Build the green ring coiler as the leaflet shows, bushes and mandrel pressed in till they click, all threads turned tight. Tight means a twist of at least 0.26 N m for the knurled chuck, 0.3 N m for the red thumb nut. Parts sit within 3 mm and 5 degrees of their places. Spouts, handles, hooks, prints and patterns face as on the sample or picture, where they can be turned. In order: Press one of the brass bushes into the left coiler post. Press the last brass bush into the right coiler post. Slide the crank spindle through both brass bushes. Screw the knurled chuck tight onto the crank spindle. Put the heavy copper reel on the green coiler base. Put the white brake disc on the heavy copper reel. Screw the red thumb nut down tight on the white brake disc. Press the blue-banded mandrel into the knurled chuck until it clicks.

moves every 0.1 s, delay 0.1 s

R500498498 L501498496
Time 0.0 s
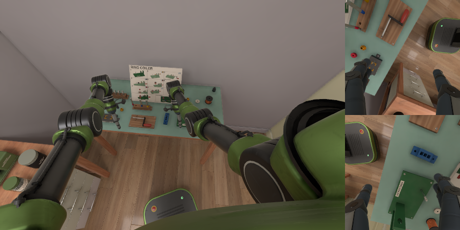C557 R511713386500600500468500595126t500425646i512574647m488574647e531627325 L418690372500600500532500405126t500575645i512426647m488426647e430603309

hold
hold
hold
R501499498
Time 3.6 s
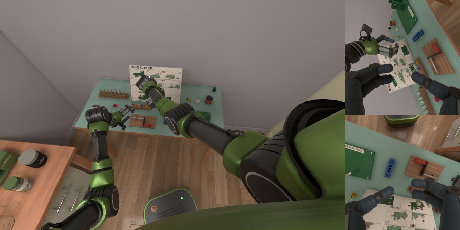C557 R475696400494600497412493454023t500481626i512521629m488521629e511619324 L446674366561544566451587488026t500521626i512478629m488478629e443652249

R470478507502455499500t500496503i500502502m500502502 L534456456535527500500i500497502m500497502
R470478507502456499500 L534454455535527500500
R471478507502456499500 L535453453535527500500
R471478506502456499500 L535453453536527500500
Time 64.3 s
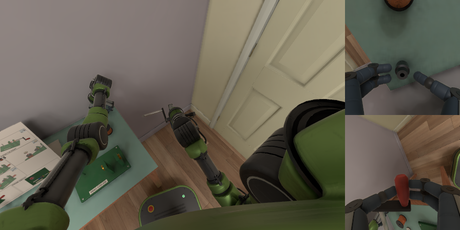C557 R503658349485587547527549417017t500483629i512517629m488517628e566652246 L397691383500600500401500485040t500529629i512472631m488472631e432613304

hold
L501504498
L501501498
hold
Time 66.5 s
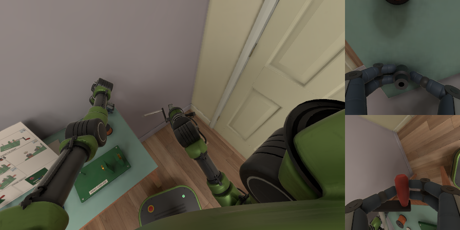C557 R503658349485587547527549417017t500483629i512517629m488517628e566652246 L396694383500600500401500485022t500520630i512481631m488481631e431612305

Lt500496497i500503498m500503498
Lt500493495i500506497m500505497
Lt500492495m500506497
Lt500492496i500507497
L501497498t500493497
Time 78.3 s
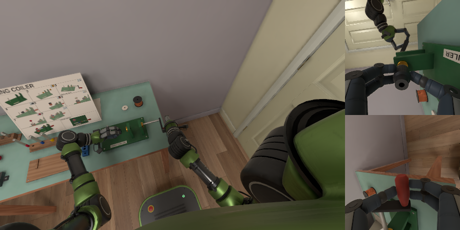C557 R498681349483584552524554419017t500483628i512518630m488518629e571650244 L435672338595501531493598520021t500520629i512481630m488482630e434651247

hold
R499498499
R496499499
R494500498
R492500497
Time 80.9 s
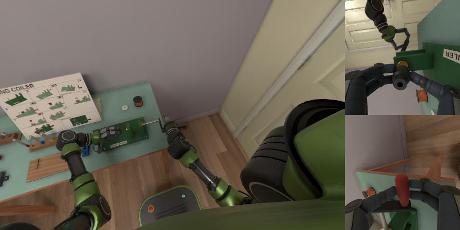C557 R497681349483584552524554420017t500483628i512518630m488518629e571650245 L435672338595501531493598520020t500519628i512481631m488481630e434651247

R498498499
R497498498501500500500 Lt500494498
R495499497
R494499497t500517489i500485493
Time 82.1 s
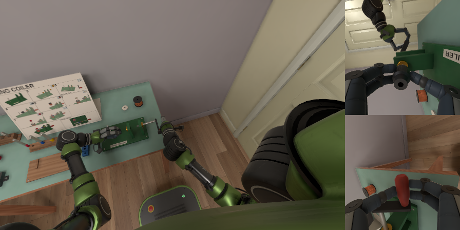C557 R492680347484583553524556421017t500483628i512517630m488518629e571651248 L435672338595501531493598520021t500519629i512481631m488481630e434651247

R493499497
R493499497
R493499496
R494500496
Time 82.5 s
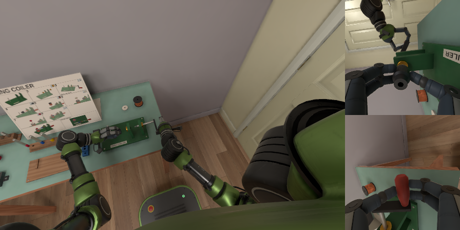C557 R490680347484583553524556421017t500483628i512517630m488518629e570651250 L435672338595501531493598520021t500519629i512481631m488481630e434651247

R494500497
R494499497
R494499497
R495499497
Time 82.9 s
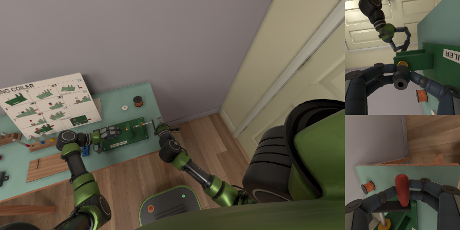C557 R488681346484583553524556421017t500483628i512517630m488518629e570652251 L435672338595501531493598520021t500519629i512481631m488481630e434651247

R497499498
hold
hold
hold
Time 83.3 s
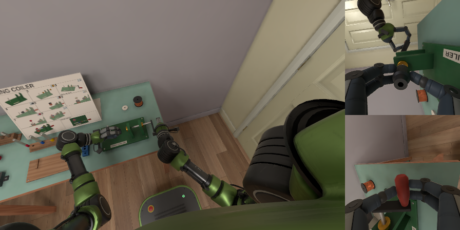C557 R486681345484583553524556421017t500483628i512517630m488518629e569652252 L435672338595501531493598520021t500519629i512481631m488481630e434651247

R500499499
R498499498
R496499498
R495499497
R494499497
R494499497
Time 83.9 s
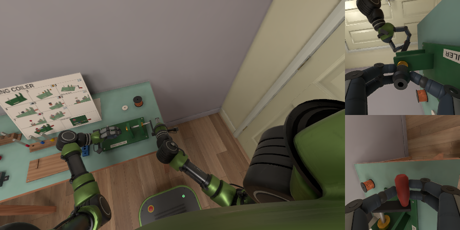C557 R485681345484583553524556421017t500483628i512517630m488518629e569652252 L435672338595501531493598520021t500519629i512481631m488481630e434651247

R494499497
R494499497 Li500507496m500507496
R493499496
R493499496
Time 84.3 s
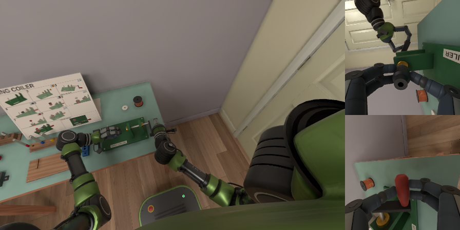C557 R483681344484583553524556421017t500483628i512517630m488518629e568652254 L435672338595501531493598520021t500520629i512481631m488481630e434651247

R493499497
R493499497
R494499497
R494499497
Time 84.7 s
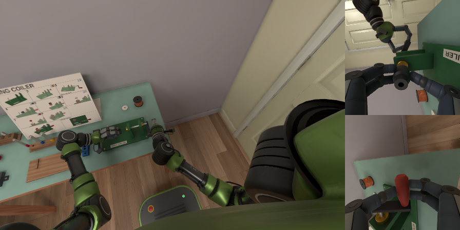C557 R480680343484583553524556421017t500483628i512517630m488518629e567653255 L435672338595501531493598520021t500520629i512481631m488482630e434651247

R494499497
R493499497
R493499496
R493499496
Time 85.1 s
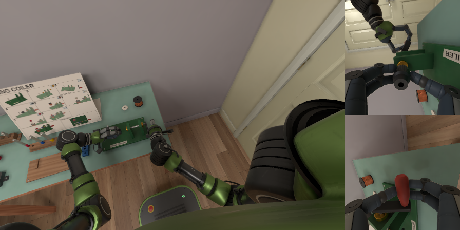C557 R478681343484583553524556421017t500483628i512517630m488518629e566653256 L435672338595501531493598520021t500520629i512481631m488482630e434651247

R494499497
R496499498
hold
hold
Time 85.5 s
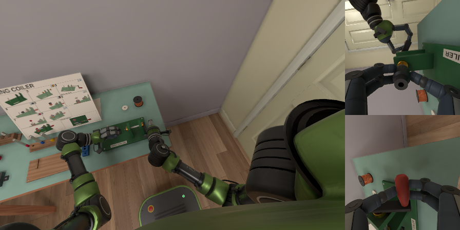C557 R477681342484583553524556420017t500483628i512517630m488518629e565653257 L435672338595501531493598520021t500520629i512481631m488482630e434651247

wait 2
L502500501500500498500
L503500502501500496500
L505500503
L506500503
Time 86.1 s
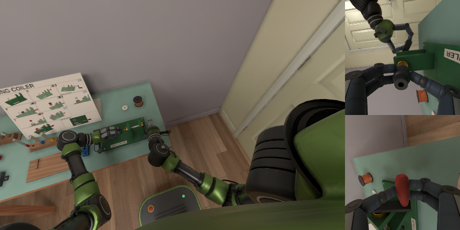C557 R477681342484583553524556420017t500483628i512517630m488518629e565653257 L436672338595498531495598520021t500520629i512481631m488482630e434651247

L507499502
L507499502500500499500
L508499501
L507499502
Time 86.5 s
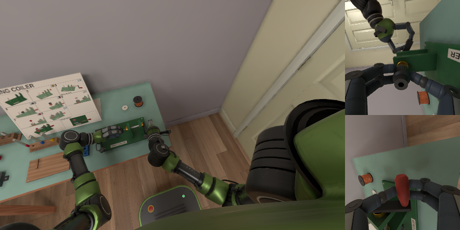C557 R477680342484583553524556421017t500483628i512517630m488518629e565653257 L438672339595497531497598521021t500520629i512481631m488482630e434651248

L507500501
L507499502
L507499501
L508499501
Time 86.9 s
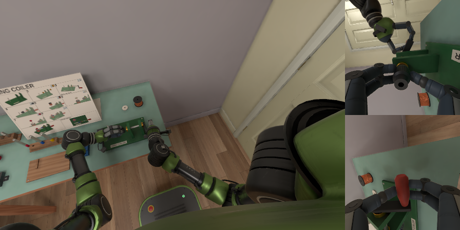C557 R477681342484583553524556420017t500483628i512517630m488518629e565653257 L440672340595496531497598521021t500520629i512481631m488482630e435651247

L508499501
L507499501502500501500
L505499501509500503500
R500499499 L504499500517500506500
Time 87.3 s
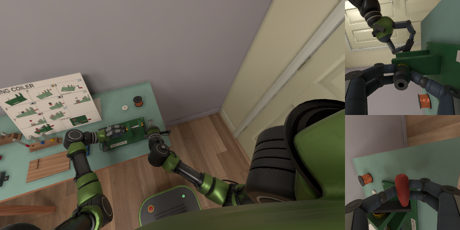C557 R477681342484583553524555420017t500483628i512518630m488518629e565653257 L441672341595497531496597523021t500520629i512481630m488482630e436652247

R500499499 L500499499498500500500
L500499498493500498500
hold
hold
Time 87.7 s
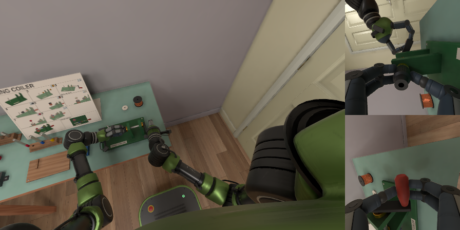C557 R477681342484583553524556420017t500483628i512518630m488518629e565653257 L441672341595497531496597522021t500520629i512481630m488482630e436652247

hold
hold
L501499500508500502500
L501499500515500505500
L501499500522500507500
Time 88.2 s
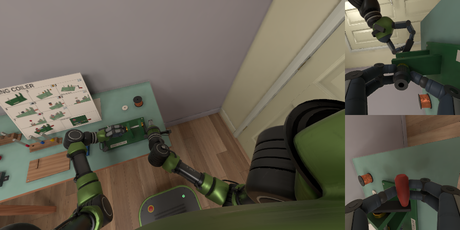C557 R477681342484583553524556420017t500483628i512518630m488518629e565653257 L441672341595497531495596527021t500520629i512481630m488482630e436652246

L501499499523500508500
L501499499518500506500
Rt500517490i500484492m500485491
hold
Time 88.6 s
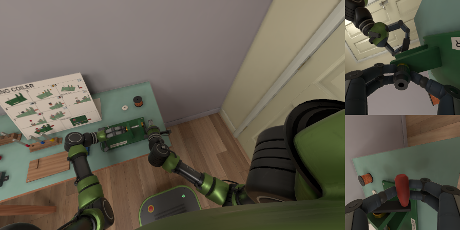C557 R477681342484583553524556421017t500483628i512518630m488518629e565653257 L441672341595497530489589545021t500520629i512481630m488482630e437652244

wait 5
L502499499
hold
hold
Rt500509495i500492496m500492496 Lt500488494i500510495m500510495
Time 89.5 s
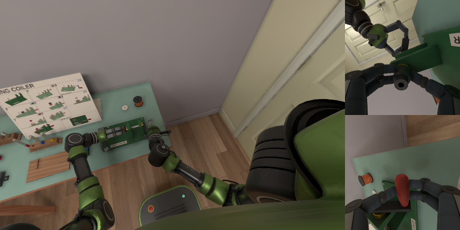C557 R477681342484583553524556421017t500483629i512517630m488518629e565653257 L441672341595497530488588547021t500520629i512481630m488482630e438652244

Rt500499500i500499500m500499500 Lt500482489i500515492m500515492
Rt500499500i500501500m500501500 Lt500481489
Rt500498500i500502500m500502500 Li500516491
Rt500497500i500503500m500503500
R501498499t500491500i500508500m500508500
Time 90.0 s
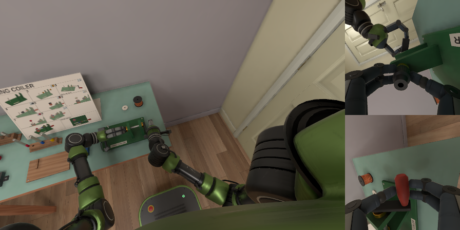C557 R477681342484583553524556421023t500480629i512520630m488520629e565653257 L441672341595497530488588547020t500519628i512481630m488482630e438652244

R503491495t500483505i500518505m500517507
R505483491499500501500t500478515i500523516m500521516
R506478490492502506500t500477515i500525515m500524515
R507478493484504512500t500474510i500523509m500526509
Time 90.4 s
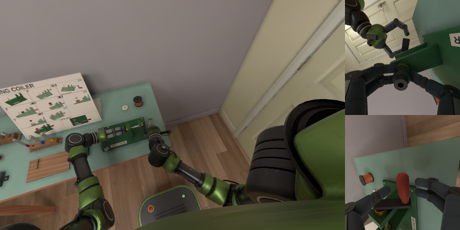C557 R478677340483584552523555420071t500457642i512545644m488544644e566653256 L441672341595497530489588547020t500519628i512481630m488482630e438652244

R506483500476506518500i500515503m500516503
R506488505471507521500m500509500
R506493508469507524500
R506495510468507525500m500501500
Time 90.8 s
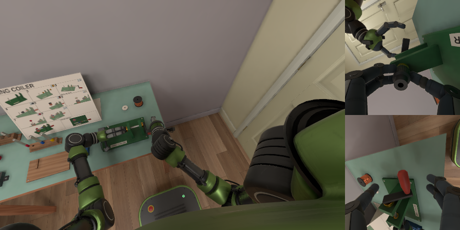C557 R479673340471590533510537408104t500439646i512560647m488560647e563653256 L441672341595497530489588547020t500519628i512481630m488482630e438652244

R506496511467507526500
R506496511467507526500
R507497512467507526500
R507498512467506526500
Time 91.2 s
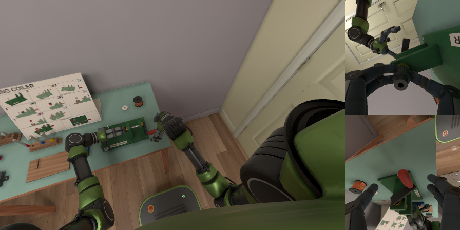C557 R480672343448585504497503400105t500439646i512560647m488560647e556654258 L441672341595497530489588547020t500519628i512481630m488482630e438652244

R507498513467506526500
R507498513467506526500
R507498514467506526500
R508499514468505526500
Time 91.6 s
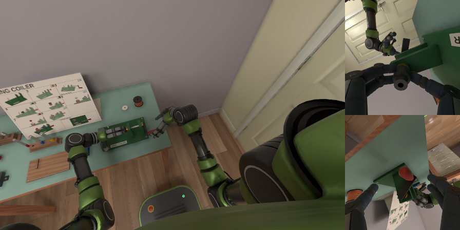C557 R481672347426565481494466406105t500439646i512560647m488560647e552654265 L441672341595497530489588547020t500519628i512481630m488482630e438652244

R509499514468505526500
R509499514468505527500
R508499513468505526500
R506499512469505525500
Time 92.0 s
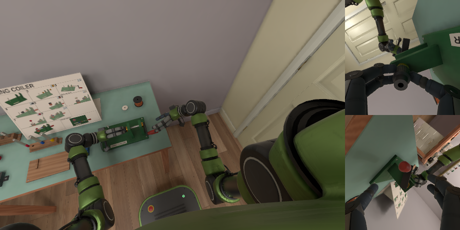C557 R483671351411532468504435424105t500439646i512560647m488560647e551654272 L441672340595497530488588547020t500519628i512481630m488482630e438652243

R493499506474504520500
R478499498481503515500
R469499492489502509500
R469499490
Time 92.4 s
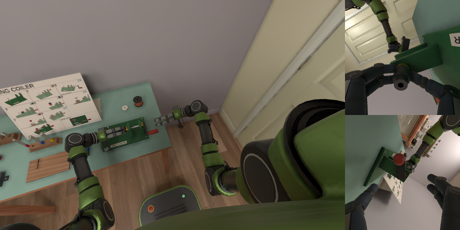C557 R480670353406503467517419443105t500439646i512560647m488560647e550653275 L441672340595497530488588547020t500519628i512481630m488482630e438652243

R478500492
R488499495
Lt500483490m500516491
hold
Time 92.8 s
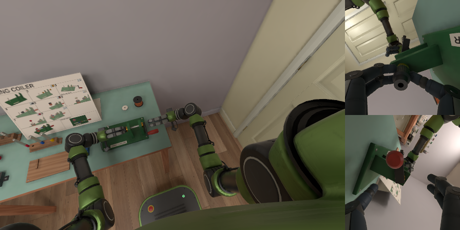C557 R473670351405500468518418446105t500439646i512560647m488560647e550653275 L442672340595497530489588547020t500519628i512481630m488482630e438652243

hold
hold
R502503494
R504506488
R507509478
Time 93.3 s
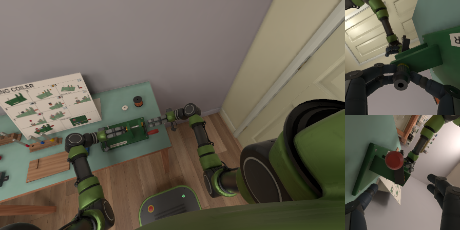C557 R474671349405500468518418446105t500439646i512560647m488560647e550654274 L442672340595497530489588547020t500519628i512481630m488482630e438652243

R510507470
R513500461
R515489455 L501499499501499501500
R515475457
